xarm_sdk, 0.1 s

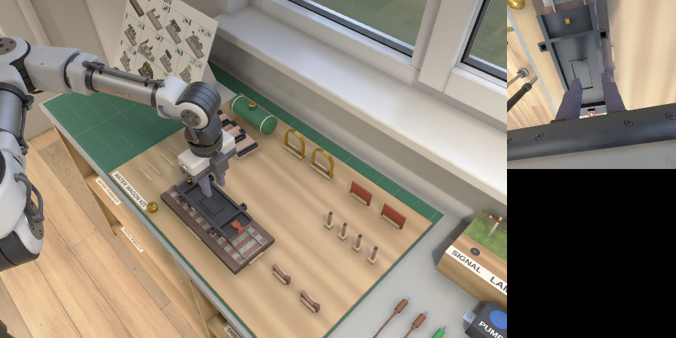R 603 -28 120, 0 0 -100, 99 -12 0, 28. Base. Camera 236 -476 817, 49 44 -75, 62 -78 -5
arm.set_servo_cartesian([603.2, -28.3, 120.0, -179.8, -0.1, 83.1])
arm.set_gripper_position(219)
base.move(0.0, 0.0, 0.0)

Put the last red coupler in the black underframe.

arm.set_servo_cartesian([623.6, 27.0, 119.0, -179.8, -0.1, 84.5])
